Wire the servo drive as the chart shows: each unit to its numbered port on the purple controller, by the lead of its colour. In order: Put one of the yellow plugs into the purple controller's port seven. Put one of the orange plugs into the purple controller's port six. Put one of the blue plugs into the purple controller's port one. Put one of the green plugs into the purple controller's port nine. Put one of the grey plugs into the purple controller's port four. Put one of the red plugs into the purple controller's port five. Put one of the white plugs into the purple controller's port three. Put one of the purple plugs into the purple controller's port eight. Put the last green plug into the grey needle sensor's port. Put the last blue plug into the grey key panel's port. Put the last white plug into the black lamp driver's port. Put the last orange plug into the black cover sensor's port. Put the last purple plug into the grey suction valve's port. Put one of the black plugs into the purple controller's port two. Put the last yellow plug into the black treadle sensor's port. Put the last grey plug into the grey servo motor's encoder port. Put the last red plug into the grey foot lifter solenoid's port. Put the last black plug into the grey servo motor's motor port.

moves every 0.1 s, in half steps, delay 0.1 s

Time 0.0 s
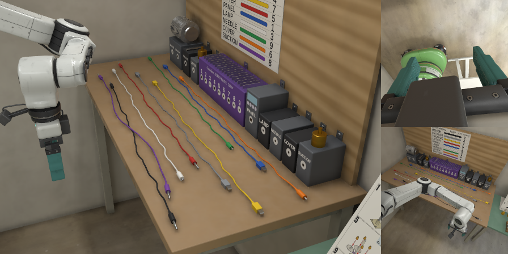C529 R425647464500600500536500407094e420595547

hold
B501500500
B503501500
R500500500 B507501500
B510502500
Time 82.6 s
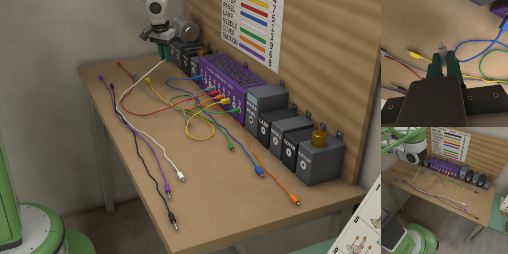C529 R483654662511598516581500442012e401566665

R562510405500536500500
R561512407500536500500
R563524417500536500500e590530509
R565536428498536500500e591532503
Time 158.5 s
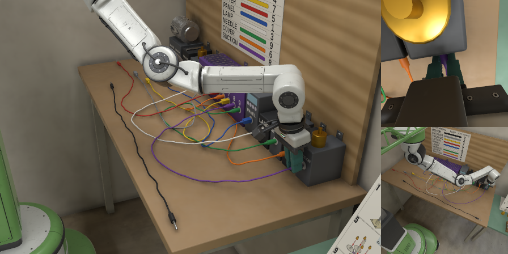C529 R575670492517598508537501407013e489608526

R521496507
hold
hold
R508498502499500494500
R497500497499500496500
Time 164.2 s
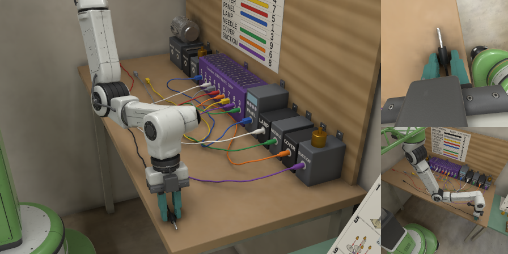C529 R492681458505598482404500470023e447638540

hold
R500498500500500500476
hold
hold
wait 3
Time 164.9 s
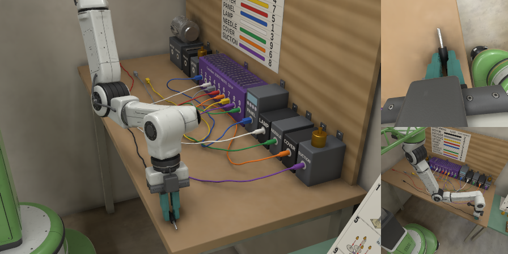C529 R492681458505598482404500470013e447638540

hold
hold
R503476505500498500500
R510454512500496500500
R533444536500488500500
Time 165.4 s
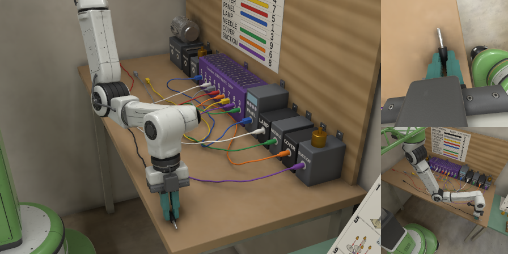C529 R492680458506598482405500470012e447638540

R554450561500480500500e506504511
R565454576500476500500
R567456578502474500500
R566458582502474500500
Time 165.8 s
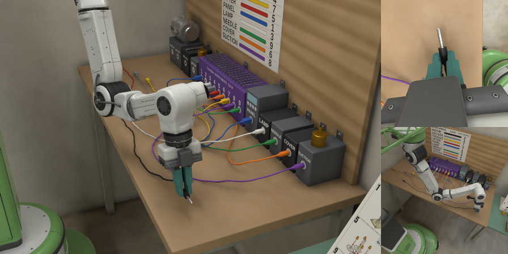C529 R500670467507598482408500461012e448639542

R561460585500474500500
R556464592500474500500
R548468588500474500500
R534478569502480500500e499502506
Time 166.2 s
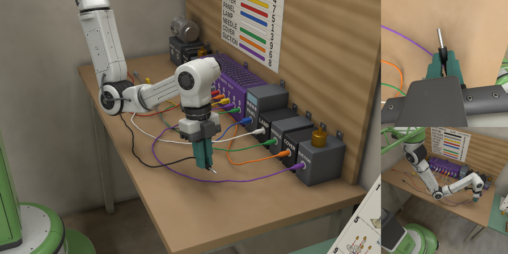C529 R515660487511598484419500442012e452640547

R523484546502486500500e483498482
R514488532500490500500e468492460
R510492531500492500500e464490459
R507494532502492498500e472490467
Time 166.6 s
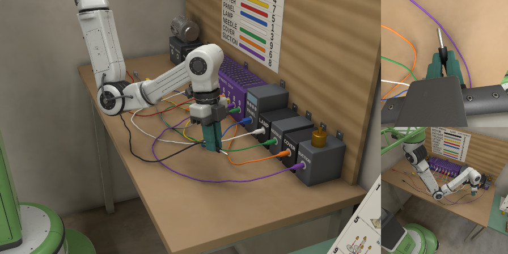C529 R521656499513598485426499433012e449640544

R511492533502492498500e481492473
R516488550502486500500e481488467
R519486580500478500500e478482458
R516486604500474500500e481482463
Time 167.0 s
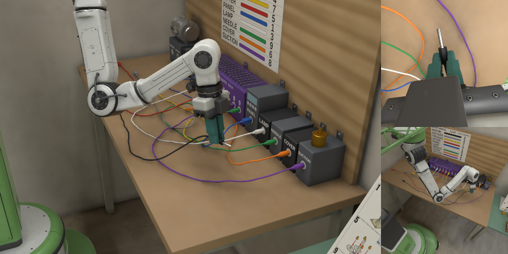C529 R523655507514598487431500428012e444638538

R513490611502472500500e490486471
R508494612502472500500e498488479
R502496613502474500500e503492488
R496498614502474500500e505496495
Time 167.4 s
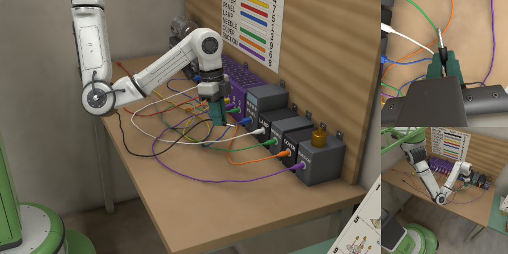C529 R526653526516598489444500417012e441635531

R492502613502474500500e508498500
R490504612500474500500e514500501
R490504612500474500500e521500505
R488504612502474500500e527500506
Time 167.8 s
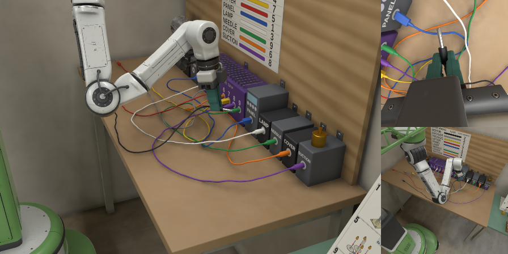C529 R525653553518598493463500407012e443634531

R488504612502474500500e533500509
R486504612500474500500e538500512
R484504611500474500500e543500518
R480506610502474500500e544502522
